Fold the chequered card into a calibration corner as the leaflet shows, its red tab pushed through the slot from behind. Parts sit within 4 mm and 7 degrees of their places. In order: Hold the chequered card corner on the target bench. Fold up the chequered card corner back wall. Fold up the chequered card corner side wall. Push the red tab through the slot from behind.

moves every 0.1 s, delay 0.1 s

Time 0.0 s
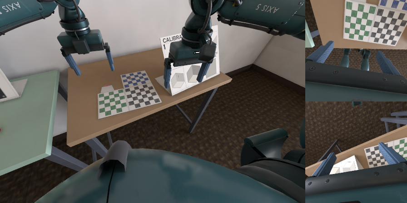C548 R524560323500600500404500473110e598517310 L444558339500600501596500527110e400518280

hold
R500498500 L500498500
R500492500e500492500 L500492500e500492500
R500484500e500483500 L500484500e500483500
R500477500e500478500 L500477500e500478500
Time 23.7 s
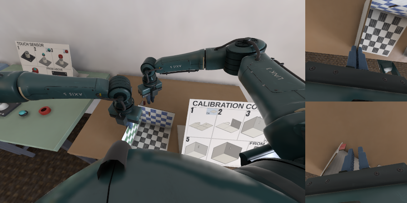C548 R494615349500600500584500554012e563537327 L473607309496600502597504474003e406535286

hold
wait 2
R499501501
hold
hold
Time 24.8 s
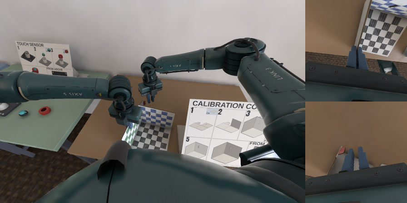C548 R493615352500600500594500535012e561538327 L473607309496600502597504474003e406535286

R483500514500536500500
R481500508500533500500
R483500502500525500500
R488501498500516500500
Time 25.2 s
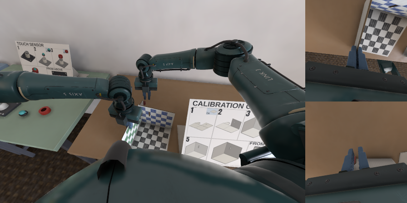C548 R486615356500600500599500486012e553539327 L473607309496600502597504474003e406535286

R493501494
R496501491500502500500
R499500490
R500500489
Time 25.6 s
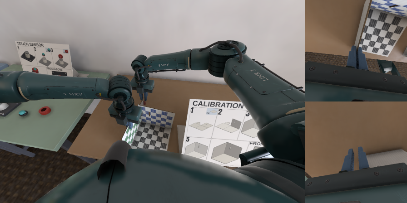C548 R484615353500600500597500476012e552539327 L473607309496600502597504474003e406535286

R500500489
R498500487500501501500
R497500487
R497500487499501500500e500495500
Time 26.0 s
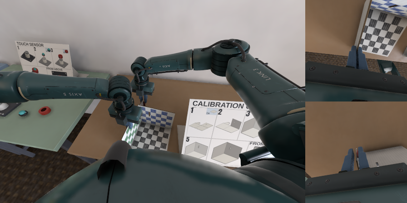C548 R484615348500600501597501475012e554539327 L473607309496600502597504474003e405535286

R498501490
R498501494
R499501498500500500497
R500501500500500500509
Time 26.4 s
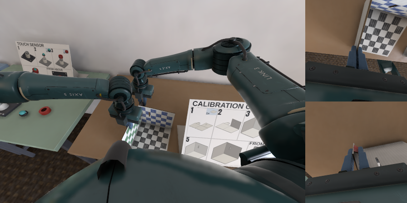C548 R483615345500600500597500474013e554538327 L473607309496600502597504474003e406535286

hold
R500500500500500500490
R500500500500500500509
R500501501500500500490
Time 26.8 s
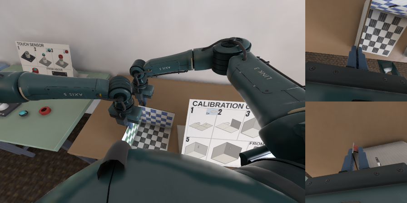C548 R483615345500600500597500474011e554538327 L473607309496600502597504474003e406535286

R500501501499500500503
hold
R500501501500500500500
hold
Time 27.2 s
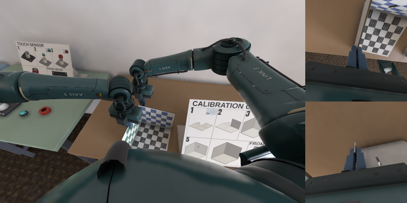C548 R483615345500600500597500474004e554538327 L473607309497600502597504474003e406535286

hold
hold
R500500500500500500497
R500500500
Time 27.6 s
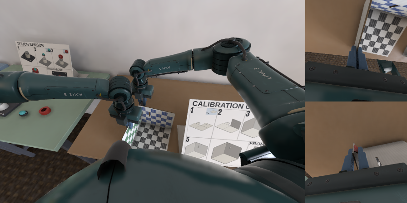C548 R483615345500600500597500474012e554538327 L473607309497600502597504474003e406535286

R500500501500500500497
R500500501500500500497
hold
hold
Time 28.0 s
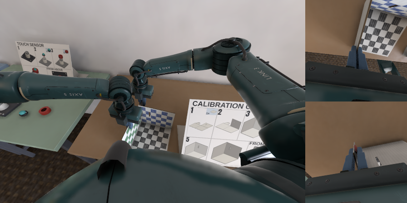C548 R483615345500600500597500474006e554538327 L473607309497600502597504474003e406535286

hold
R500500501500500500497
hold
hold
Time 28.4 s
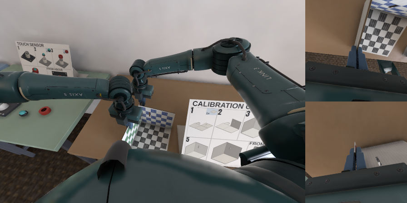C548 R483615345500600500597500474004e554538327 L473607309497600502597504474003e406535286

R501500501500499501532
hold
R500500501500500500500
hold
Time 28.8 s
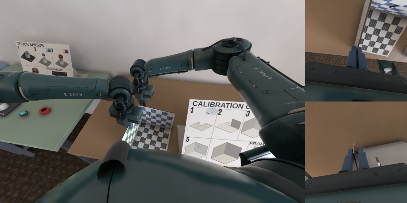C548 R483615345500600500597500475021e554538327 L473607309497600502597504474003e406535286

hold
hold
R502501499
R507501498
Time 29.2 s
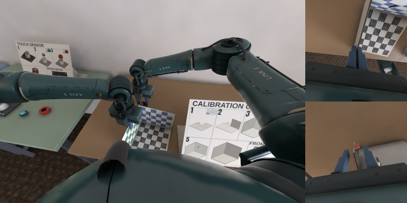C548 R483615345500600500597500474036e554538327 L473607309497600502597504474003e406535286

R512501496500502500500
R517500492500507500500
R517500488500512500500
R513501484500517500500
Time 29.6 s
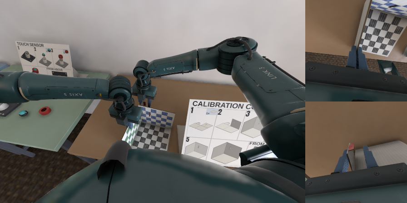C548 R489615342500600500595500468037e561537327 L473607309497600502596504474003e406535286

R507501482499518500500
R502501485499515500500
R499501490499510500500 L498507500
R498500495499505500500
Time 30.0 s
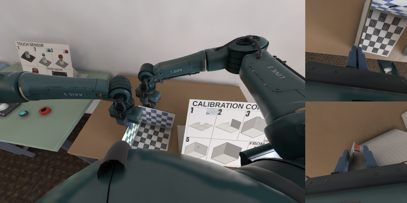C548 R492615337500600501585501447036e563536327 L473607309497600502596504474003e406535286

hold
hold
R499501499500499500500
hold
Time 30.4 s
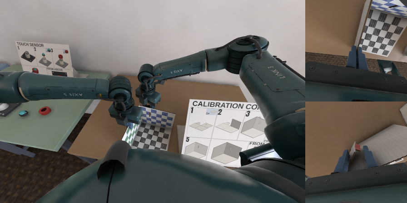C548 R491615336500600500583500444036e563536327 L473607309497600502596504474003e406535286

hold
hold
R499501496500497500500
R498501494500495500500
R497500494499492500500
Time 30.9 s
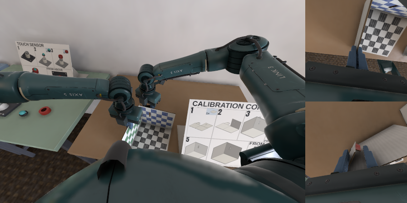C548 R492615336500600501584501446036e564536327 L473607309497600502596504474003e406535286

R496500496499491500500
R495501496499492500500
R496501496500493500500
R496501496500493500500
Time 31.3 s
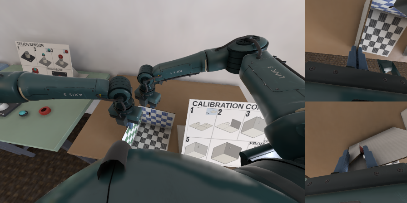C548 R491615335500600500589500454036e563536327 L473607309497600502596504474003e405535286

R497501497500493500500
R500501496499489500500
R505500496499486500500
R509500495499490500500
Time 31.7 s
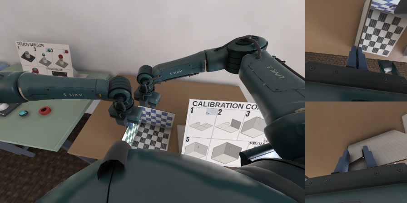C548 R491615334500600500594500465037e564536327 L473607309497600502596504474003e406535286

R511501494500495500500
R508501493
R505501494
R502501495
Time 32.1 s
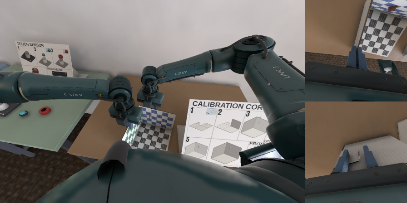C548 R495615333499600501596501471037e567536326 L474607309497600502596503473003e406535286

R501501497
R502500501
R504498507
R505496514
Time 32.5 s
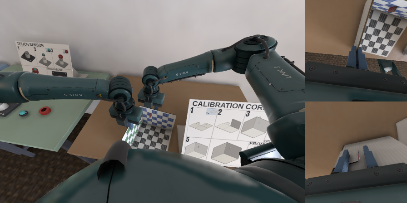C548 R496615333500600500596500471036e568536326 L474607309497600501596503473003e406536287

R505495518
R503497512
hold
hold
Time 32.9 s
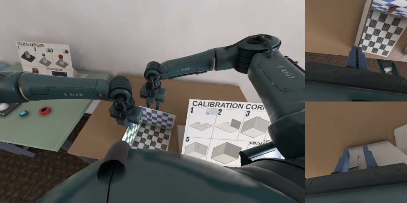C548 R497613338500600500596500472036e569535326 L474607309497600502596503473003e406535287

hold
R500492504 L499505501499500500540
R502481508e502488499 L501502500499502497540
R507468511e507480497 L501493500499502497540
R512461511e513480495 L501479499500500499540
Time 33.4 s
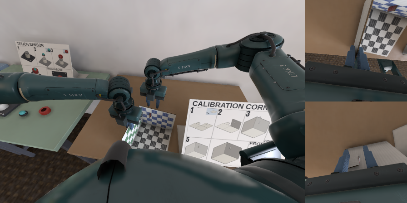C548 R498608340500600500596500472036e571530325 L474607308500600500596500471017e404536285

R518455509 L502469498500500501538
R522456508 L505463496
R519464506 L512461489
R513475504 L518463482
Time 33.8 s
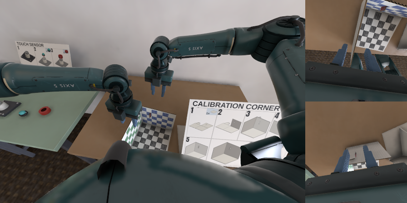C548 R506590344500600500596501472036e579523322 L475594307500600500596500471053e405528285

R507488502 L517473483
L512482489
L506491494
hold
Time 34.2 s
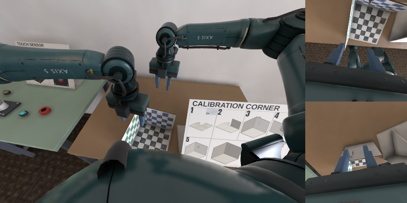C548 R508585345500600500596500472036e580522321 L482583301500600500596500471060e409523287

hold
L500501500
hold
hold
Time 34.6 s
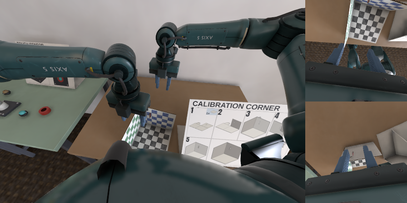C548 R508585345500600500596500472036e580522321 L482583301500600500596500471060e409523287

hold
hold
hold
hold
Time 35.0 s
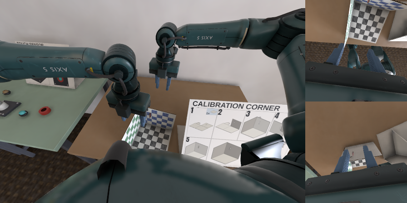C548 R508585345500600500596500472036e580522321 L482583301500600500596500471060e409523287

done
